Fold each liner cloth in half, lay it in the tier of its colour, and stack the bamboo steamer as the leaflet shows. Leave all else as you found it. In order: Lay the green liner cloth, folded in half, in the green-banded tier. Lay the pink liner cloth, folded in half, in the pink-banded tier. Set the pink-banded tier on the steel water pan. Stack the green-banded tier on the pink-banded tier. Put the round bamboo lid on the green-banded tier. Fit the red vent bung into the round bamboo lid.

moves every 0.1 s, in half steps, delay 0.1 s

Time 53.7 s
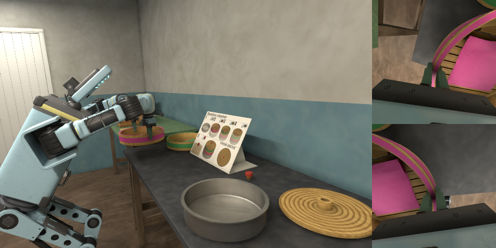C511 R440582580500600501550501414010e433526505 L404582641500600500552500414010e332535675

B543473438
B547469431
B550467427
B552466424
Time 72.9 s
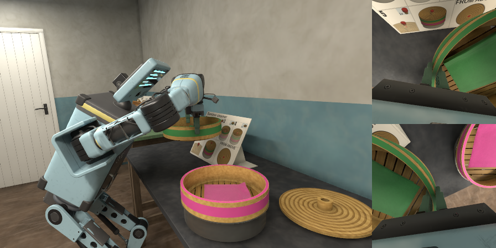C511 R504556486499600500509500400010e472522420 L496556556500600500510500401010e470520626

B499472458
B499475463
B499479468
B499483474
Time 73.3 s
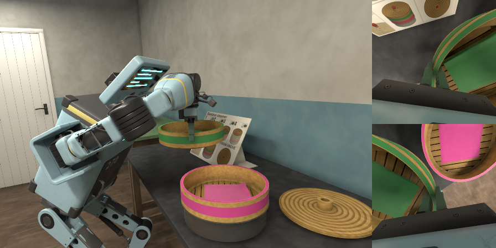C511 R498556459500600501496500400010e457522397 L499555529500600500498500400010e481520602

B500488481
L498498501 B500492488
hold
hold
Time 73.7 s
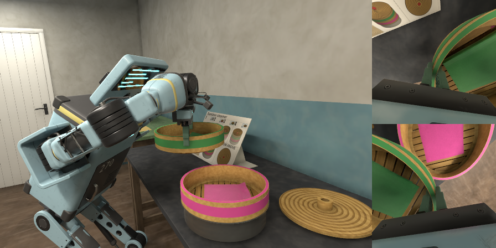C511 R493556446500600501490501400010e449522387 L499555517500600500491500400010e486520590

hold
R511506480500500500500 L511506480500500500500
R522512455 L522512455
R532518431e479498473 L534516430
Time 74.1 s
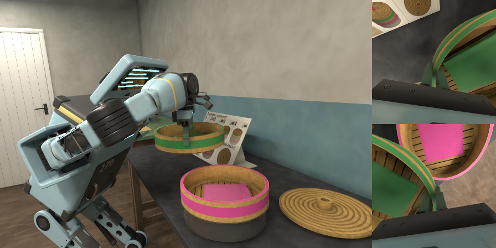C511 R494556446500600500490500400010e449522386 L500556516500600500491500400010e487520589

R541518418e478500472 L539520417
R542518413e485510474 L543520411
R543520411499500498500 L545520410
R545520410 L545522410
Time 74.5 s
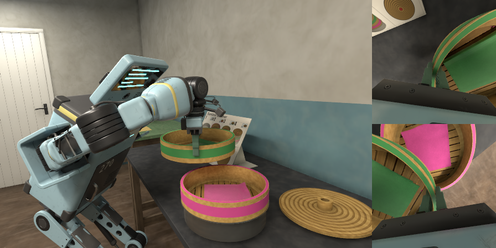C511 R502560429499600501491500400010e445524380 L508560499499600500492500400010e493520573

R545522410 L544522409
R542520417 L543522414499502498500
R540520424 L538520422
R533516436 L532516434
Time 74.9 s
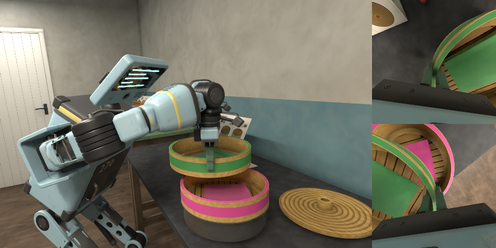C511 R511565409500600500491500400010e444529377 L517565480499600500491500400010e496522553

R527514447 L526514446
R522514455 L521514454
R518516463 L519518460
R512522479 L513522476
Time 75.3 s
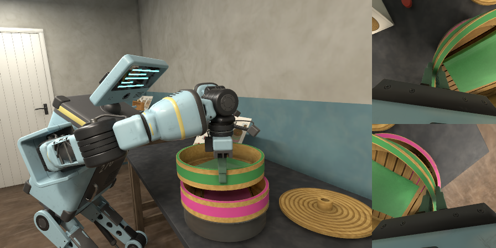C511 R517569397500600500491500400010e445531377 L523569467500600500491500400010e496525538

R505526494 L506524491
R501524502 L500524500
R500520503 L497520500
R500512503 L497510500
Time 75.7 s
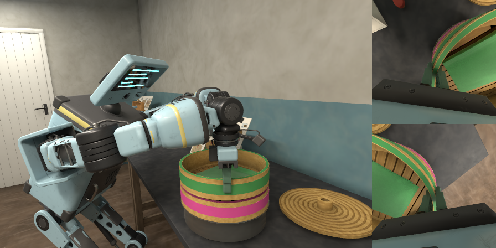C511 R519574394500600500491500400010e445534376 L525574464500600499491499400010e497528535

L499502498
hold
hold
R500502503500500500520 L500502503500502500520
R501500504 L500500503
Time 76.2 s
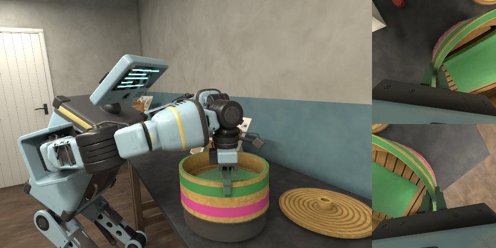C511 R519576394500600500490500400011e445535376 L525575464500600500491500400010e497529535

hold
R501496502500500500505 L501496502500500500509
R500480500 L501480502
R500460500500500500507 L501460502500500500508
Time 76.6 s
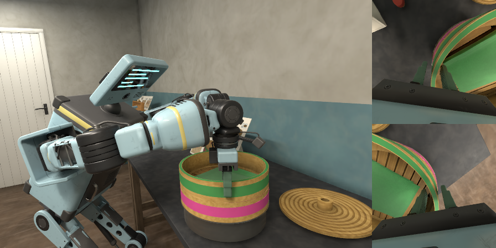C511 R519575394500600500491500400035e445535376 L525575465500600500491500400034e497529536

R500442500 L498442501
R500436500500500500503 L500434500500500500503
R500444500 L500444500
R499460498 L500462500
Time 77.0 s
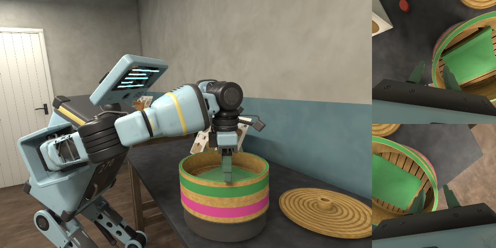C511 R519563394500600500491501400045e446530379 L525562465500600499491499400045e495524534

R500478500 L500478500
R500486500 L500488500
L500494500
hold
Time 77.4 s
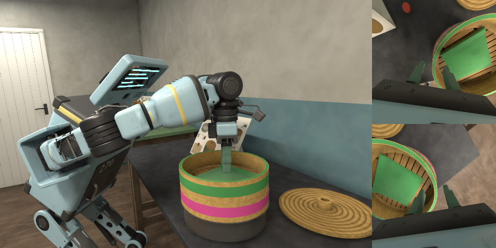C511 R519558394500600500491500400045e447527381 L525558465500600499491499400045e493521533

hold
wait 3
L500500497
R499500498
hold
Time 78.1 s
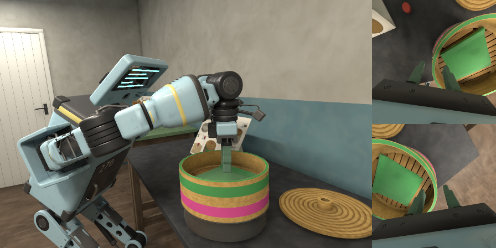C511 R519558394500600500491500400045e447527381 L525558464500600499491499400045e493521532

hold
hold
B501498499
B505494498
B511488496
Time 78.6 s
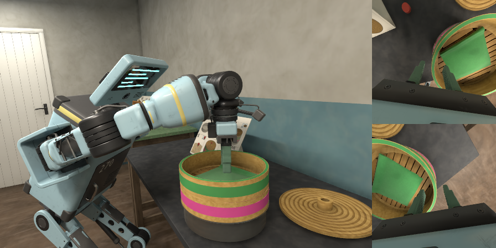C511 R519558393500600500490500400045e446527380 L525558464500600499491499400045e493521532

B517482495
R504504495 B522477493
L500502497 B526472492
B529469491
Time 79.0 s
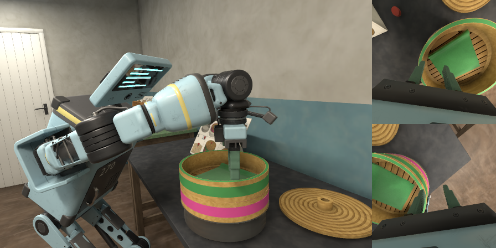C511 R522558381500600500489500401045e449527371 L530558451500600499489499401045e498521522

B531466490
B532465490
B533464490
B532465490
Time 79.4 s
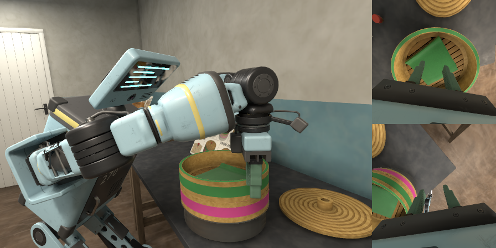C511 R528558359500600500486500401045e454527352 L537558429500600500486499401045e508521501

B531467490
B528470491
B524473492
B520478494
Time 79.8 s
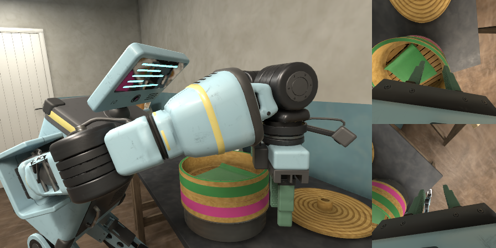C511 R533558337500600501483501401045e459527332 L544558407500600500483500401045e517521480

B515484495
B510490497
hold
hold
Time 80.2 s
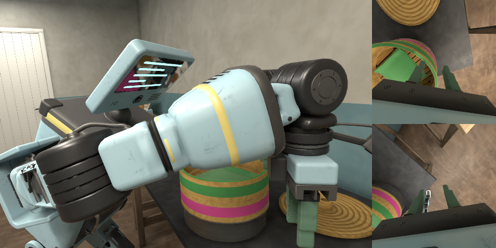C511 R535558328500600501482501402045e461527322 L547558397500600500482500402045e521521468

hold
hold
hold
hold
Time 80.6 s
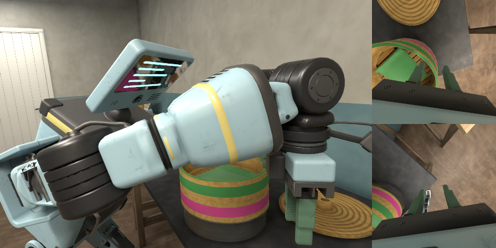C511 R534558329500600500482500402045e461527322 L547558398500600499482499402045e521521469

hold
hold
R500492500 L522498511495506493500
R502484499 L550498523493514486500
R503478500 L575502538488522479500
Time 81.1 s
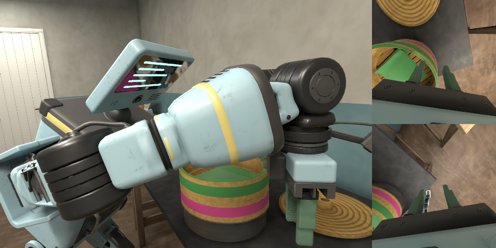C511 R534558328500600500482500402045e461526322 L548558399502600498480499402045e522521470

R503478500 L588510546485528474506
R502480499 L592524548483530473500
R500484500 L591536546483528473510
L586546543485526474500
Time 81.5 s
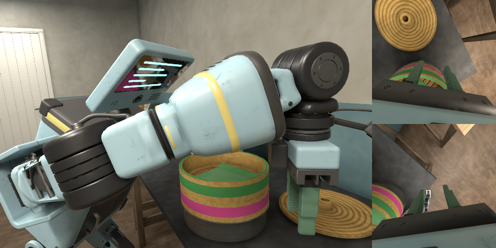C511 R535553328500600500482501402045e462524324 L566560408518597486461494408051e526524484

L580554542485526474506
R502502499 L576560540486524476500
L576562540486524476506
R500502500 L573562539486524476500
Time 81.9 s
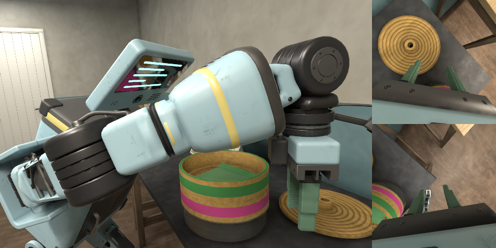C511 R535552328500600500482501402045e462524324 L584572417532590471443493418063e530534499

R500504500 L573562539487524478505
L571560539487524478500
L567558536487522478500
R500502500 L550552526490516482500
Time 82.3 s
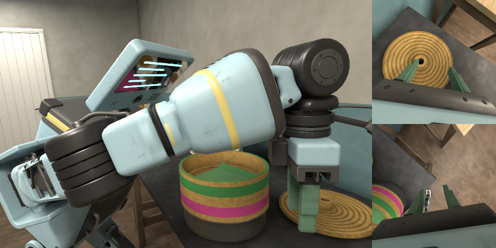C511 R535553328500600500482500402045e463524324 L600585425540580456429497430074e531546510

L529544514493508490500
L513528505497504495500
L504516502499502498503
L500508500500500500500
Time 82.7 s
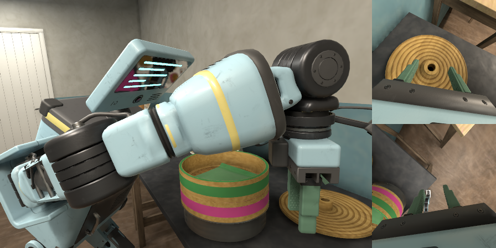C511 R535553328500600500482500402045e462524324 L608594429543574448423500436074e530554513

hold
hold
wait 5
R501500502 L498498501
L500498503
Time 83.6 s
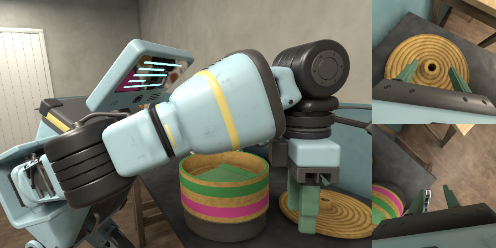C511 R535553328500600500482500402045e462524324 L608595429543574448423500436077e530554513

L501500502
Le498492501
hold
L500502500500500500495
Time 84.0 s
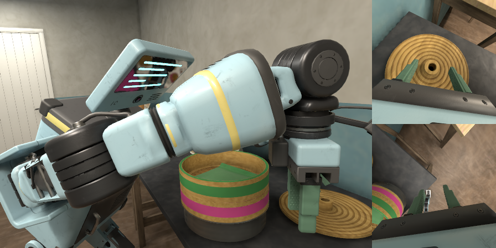C511 R535553328500600500482500402045e463524324 L608595430543574448423500436077e530554513

L504516495
L509532489500500500496
R500500500 L508546487
L506550491
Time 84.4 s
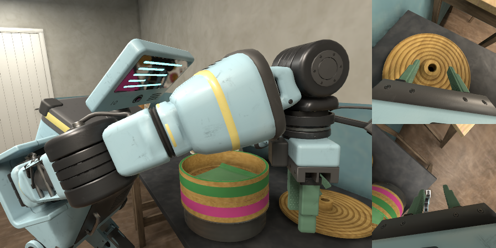C511 R535553328500600500482500402045e463524324 L609599428543574448423500436069e531555511

L504542495
L502532499
L500520500
L500512500
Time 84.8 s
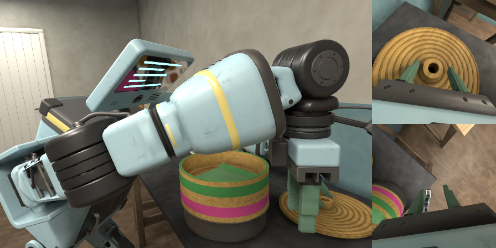C511 R535553328500600500482500402045e463524324 L610608427543574448423500436069e531560509

L500504500
L500502500
hold
L500500500500500500460
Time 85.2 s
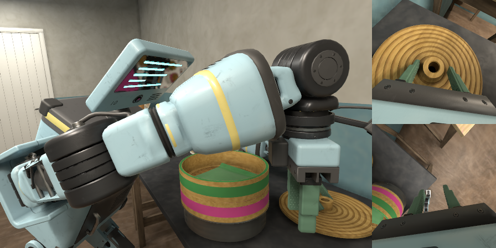C511 R535553328500600500482500402045e463524324 L610609427543574448423500436069e531560509

L500500500500500500460
L500500500500500500460
L500500500500500500460
L499500498500500500490
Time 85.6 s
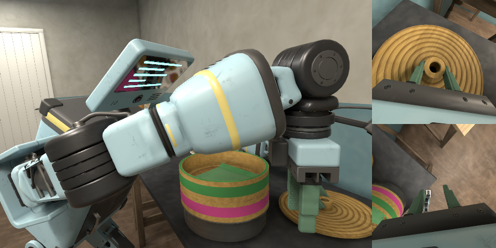C511 R535553328500600500482500402045e463524324 L610609427543574448423500436044e531560509

L499500498500500500490
L499500498500500500490
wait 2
L499474498
L499444498
L502410499
L500396503500500500500
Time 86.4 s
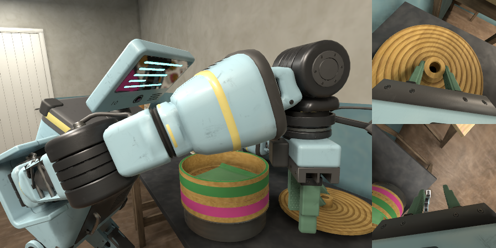C511 R535553328500600500482500402045e463524324 L610604427543574449423500436044e531558509

L501386502
L500386500
L497388500
L490390500500502500500e497446495
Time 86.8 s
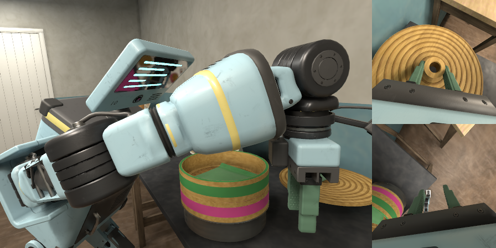C511 R535553328500600500482500402045e463524324 L609581427542575449423500436044e531548509

L471398501500504500500e491450508
L448408499499508498500e490458524
L422432500499512498500e486468544
L403458501500514500500e481482560
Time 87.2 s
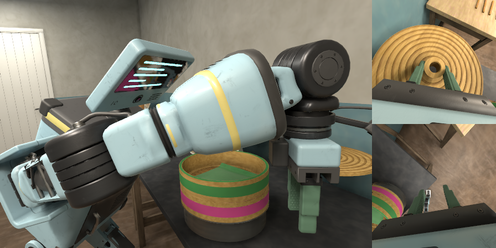C511 R535553328500600500482500402045e463524324 L603560427541574447421500439044e530538510

L392482502500516500500e480490563
L388494500500516500500
L386500501498516501500
L386498501498518501500
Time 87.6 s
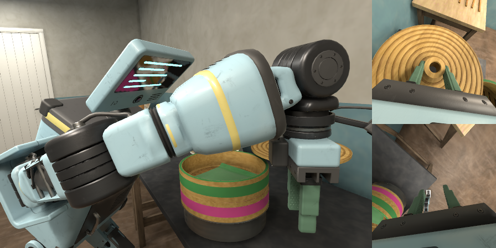C511 R535553328500600500482501402045e463524324 L581554427535574443415501448044e526535523

L388498500500518500500
L387500498500516500500
L385500500500516500500e483494531
L386500501500518503500e484492526
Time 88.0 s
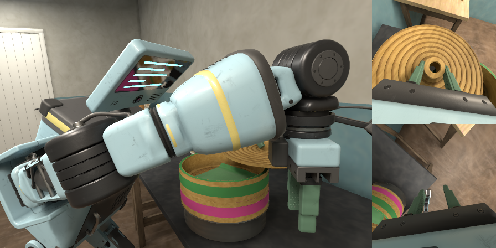C511 R535553328500600500482501402045e463524324 L557554427528574439409501458044e522535532

L389500502500518503500e486494522
L393500501500516500500e489492515
L412500500500512500500
L436498499498510501500
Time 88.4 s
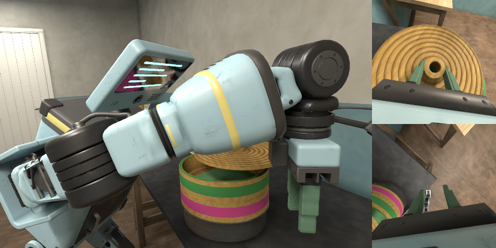C511 R535553328500600500482500402045e463524324 L533554428521575437405500470044e519533537

L460500499
L480500499500504500500
L493498500
L497498500
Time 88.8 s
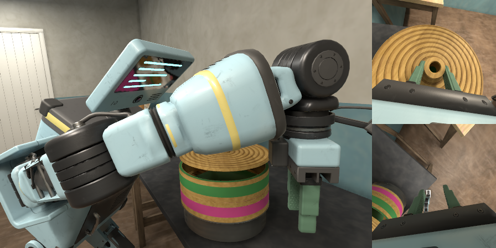C511 R535553328500600500482500402045e463524324 L523554427517574435403500474044e518533537

hold
hold
L497512502498500501500
L496524505
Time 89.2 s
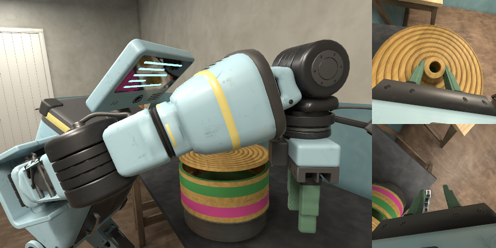C511 R535553328500600500482500402045e463524324 L523555427517574435403500475044e518533537

L498530504
L498526501
L498522501
L498518501
